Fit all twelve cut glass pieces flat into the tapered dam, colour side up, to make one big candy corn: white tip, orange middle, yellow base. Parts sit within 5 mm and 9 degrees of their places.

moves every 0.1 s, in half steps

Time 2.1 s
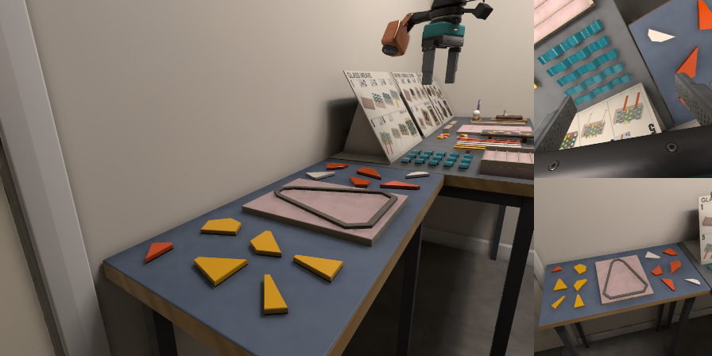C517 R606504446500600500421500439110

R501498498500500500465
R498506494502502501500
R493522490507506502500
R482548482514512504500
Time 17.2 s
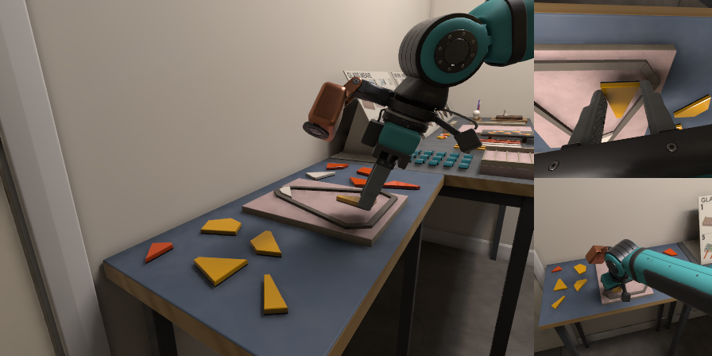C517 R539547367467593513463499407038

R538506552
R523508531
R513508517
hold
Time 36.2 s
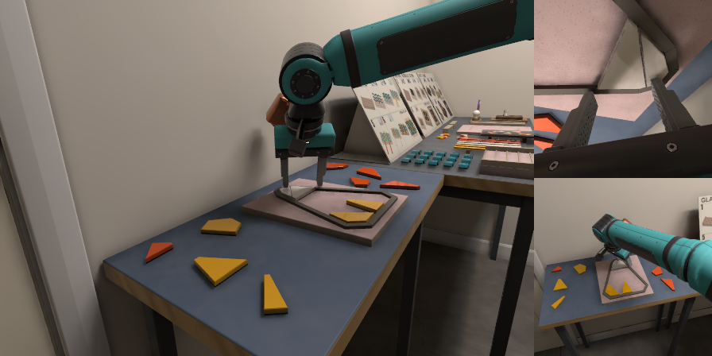C517 R517551404501593536400500502056

hold
R504496499
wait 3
R502484499
R505472503500498500500
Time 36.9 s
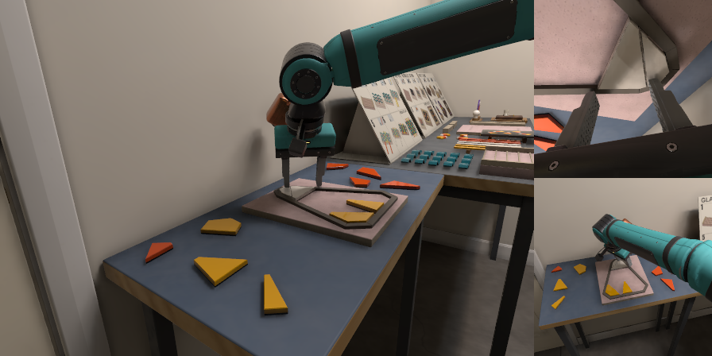C517 R517551404501593536400500502057

R520472513500494500500
R540482530500486500500
R567492554498478501500
R589494572496468501500
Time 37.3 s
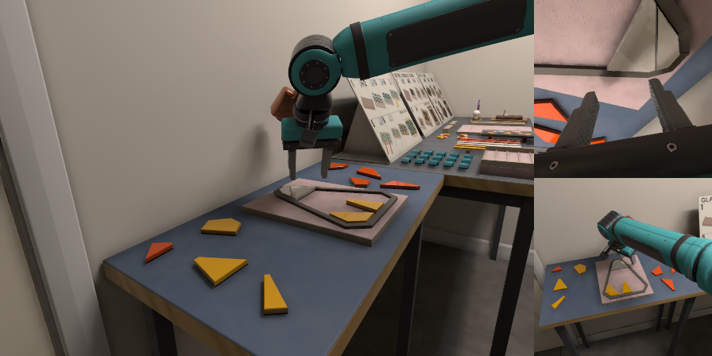C517 R522548408499593536400500495057

R609496590496462501500
R622496599498456501500
R627496603500456500500
R626496601500456500500
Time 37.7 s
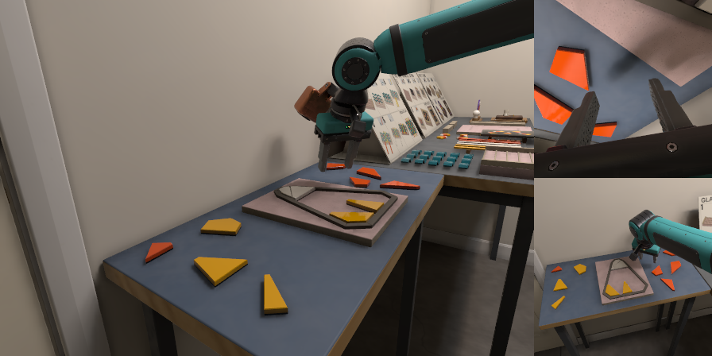C517 R541548424490594533404500472057

R619498595500458500500
R605500585502462499500
R584504568502470499500
R562508549502478501500
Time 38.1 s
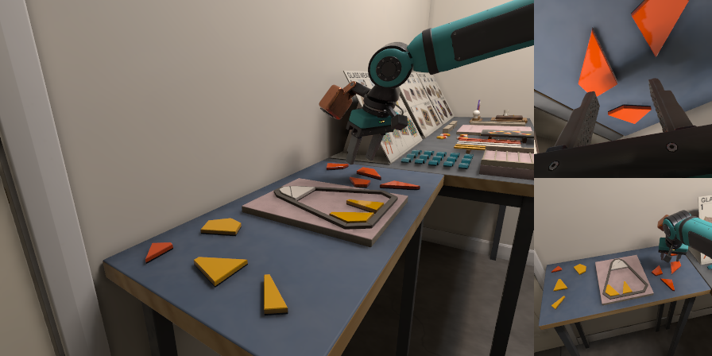C517 R559548439483594530413500451057

R537512529
R521510515502494499500
R510506506
hold
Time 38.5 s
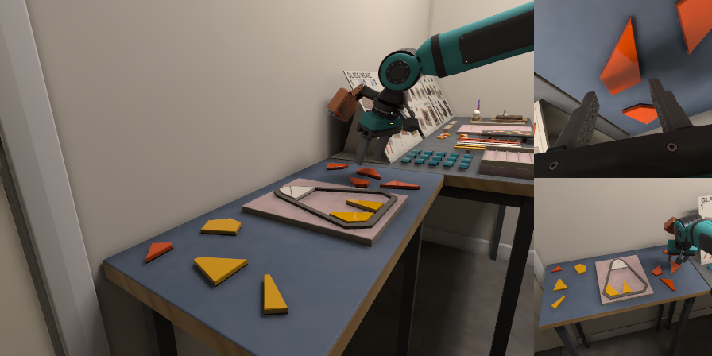C517 R563550443481594529416500446057

R502498499500500500500
hold
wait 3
R502508499
R502518499
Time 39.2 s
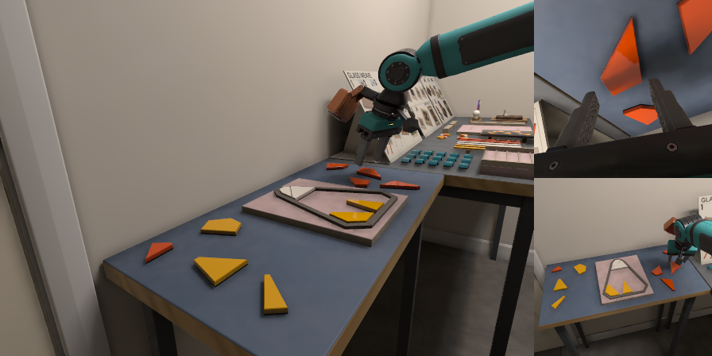C517 R563551443481594529416500446057

R502526501
R502524501
R502518499
R502512499
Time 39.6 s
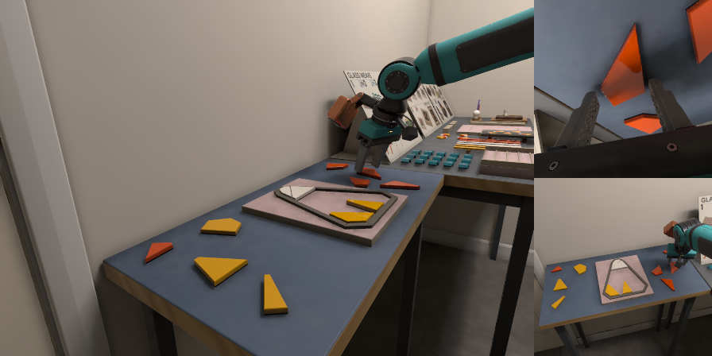C517 R563555443481594529416500446057

hold
R502500499
hold
hold
R502498499500500500460
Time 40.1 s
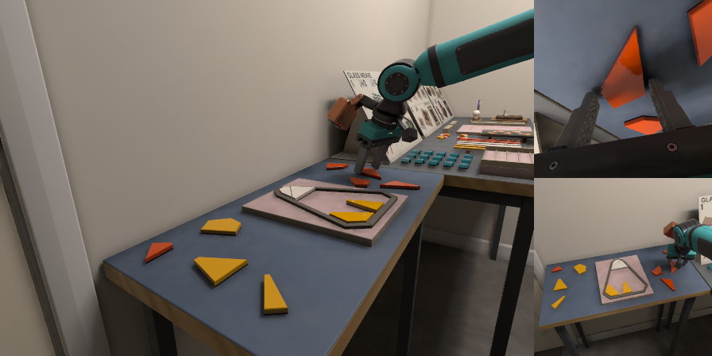C517 R563556443481594529416500446053

R502498499500500500460
R502498499500500500460
R502498499500500500490
R502498499500500500490
R502498499500500500490
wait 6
R501498498
hold
hold
R499482498
R498464494
